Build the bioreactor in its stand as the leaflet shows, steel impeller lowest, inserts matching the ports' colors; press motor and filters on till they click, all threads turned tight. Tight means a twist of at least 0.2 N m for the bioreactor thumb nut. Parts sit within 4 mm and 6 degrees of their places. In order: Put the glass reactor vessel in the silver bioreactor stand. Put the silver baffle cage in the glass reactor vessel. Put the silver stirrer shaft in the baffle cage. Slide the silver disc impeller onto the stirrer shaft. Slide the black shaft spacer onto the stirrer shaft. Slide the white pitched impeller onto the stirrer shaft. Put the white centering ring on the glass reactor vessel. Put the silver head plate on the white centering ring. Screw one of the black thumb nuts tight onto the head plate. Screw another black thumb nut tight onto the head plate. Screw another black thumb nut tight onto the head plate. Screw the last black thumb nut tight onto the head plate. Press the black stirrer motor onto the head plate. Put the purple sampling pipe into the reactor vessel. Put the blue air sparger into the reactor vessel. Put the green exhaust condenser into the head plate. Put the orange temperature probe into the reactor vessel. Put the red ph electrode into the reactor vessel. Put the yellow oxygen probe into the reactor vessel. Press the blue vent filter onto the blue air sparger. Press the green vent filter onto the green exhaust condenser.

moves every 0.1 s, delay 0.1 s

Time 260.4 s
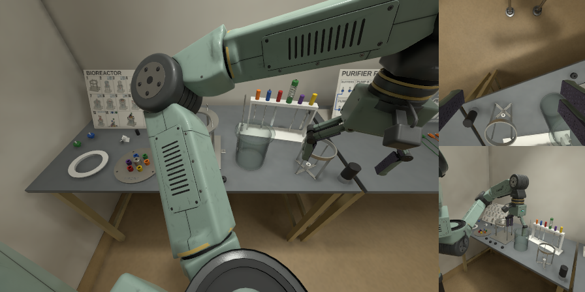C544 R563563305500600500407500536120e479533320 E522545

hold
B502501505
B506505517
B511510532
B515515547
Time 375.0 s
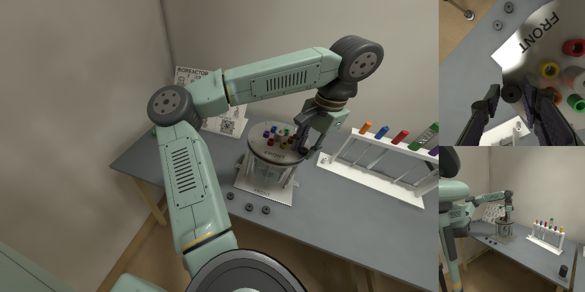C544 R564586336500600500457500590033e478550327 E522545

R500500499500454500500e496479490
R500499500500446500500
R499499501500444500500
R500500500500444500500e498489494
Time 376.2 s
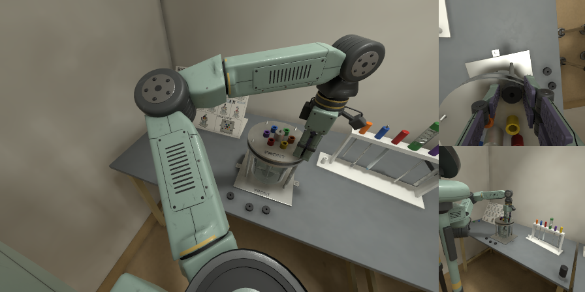C544 R564585336500600500455499411033e477540323 E522545

R500500500501445500500e499499499
R500500500500445500500e500502501
R500500500500445500500e500497498
R500500500500444500500e500498499
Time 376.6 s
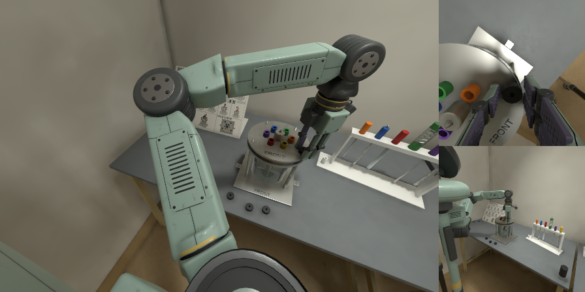C544 R564585336500600500535500406033e477540323 E522545

R500500500500444500500e500498499
R500500500500445500500e500500500
R500500500500444500500e500502501
R500500500500444500500e500500500
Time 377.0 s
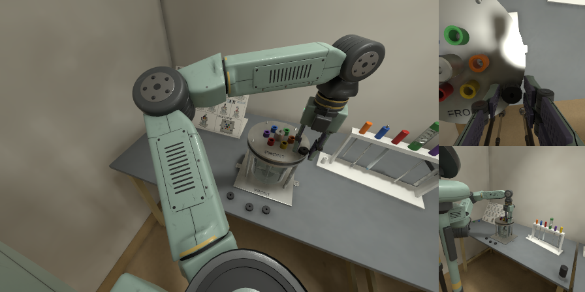C544 R564585336500600500593500463033e476539322 E522545

R500500500500444500500e500502501
R500500500500445500500e500500500
R500500500500444500500e500500500
R500500500500444500500e500496498
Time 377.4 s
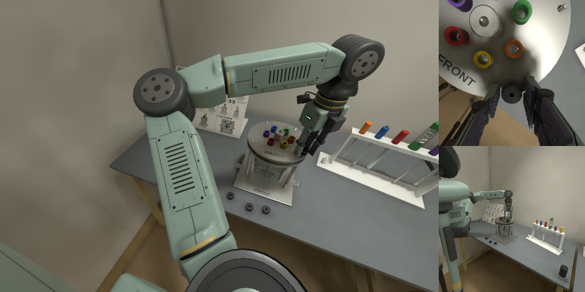C544 R564585336500600500589500545033e476540322 E522545

R500500500500448500482e500499500
R500500500500467501500
R500500500500486500500
R500500500500496500500
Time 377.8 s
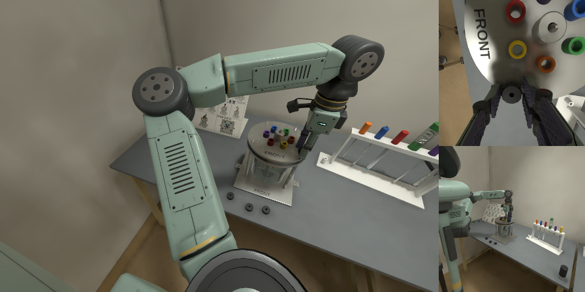C544 R564586336500600500539500592027e476539322 E522545

hold
hold
hold
hold
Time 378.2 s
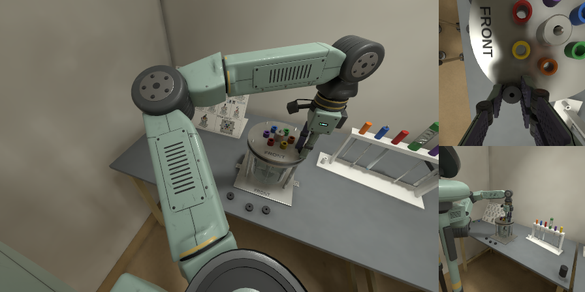C544 R564586336500600500536500593025e476538322 E522545

R500500500500524500500e501512506
R500500501500547500500
R500500501500555500500
R500500500500555500500
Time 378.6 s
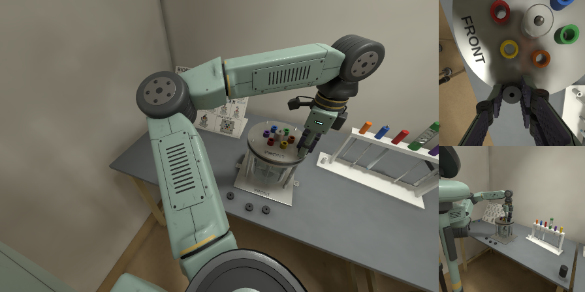C544 R564585336500600500565501576024e477543324 E522545

R500500500500556500500e502512506
R500500501500555500500e500504502
R500500501500555500500e499499499
R500500501500556500500e500501500
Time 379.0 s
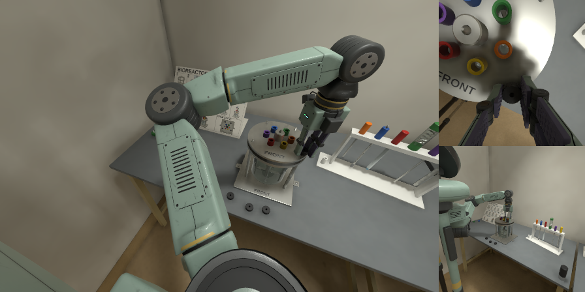C544 R564586336500600500600500503024e478548327 E522545

R500500500500555500500e500500500
R500500500500556500500e500502501
R500500500500556500500e500500500
R500500500499557500500e500497499
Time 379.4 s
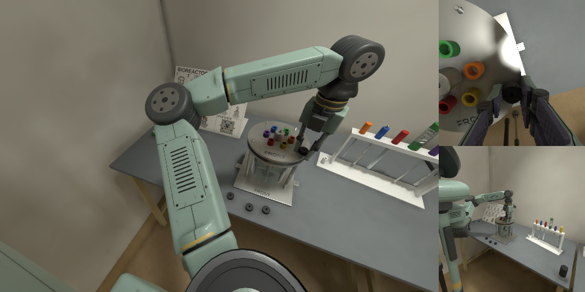C544 R564585336500600500577500436024e478549327 E522545

R500500500500555500500e500498499
R500500500500555500500e500500500
R500500500499555500500e501503501
R500500500500556500500e501500500
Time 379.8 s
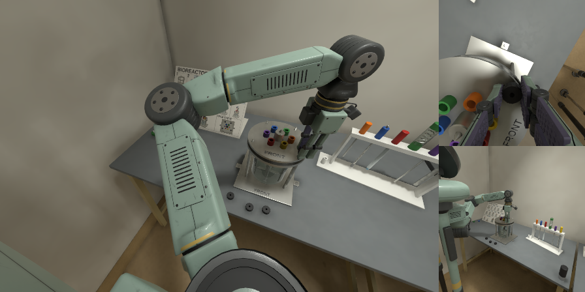C544 R564586336500600500493500400024e478548327 E522545

R500500500500556500500e501501501
R500500500500556500500e500497499
R500500500500556500500e501502501
R500500500500555500500e501500500
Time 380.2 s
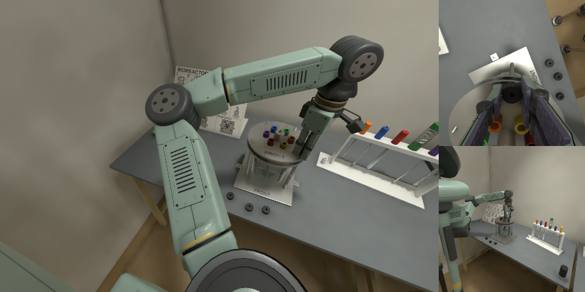C544 R564586336500600500421500439024e478548327 E522545

R500500500500556500500e501502501
R500500500500555500500e501499500
R500500500500556501500e501499500
R500500500500556500500e500497499
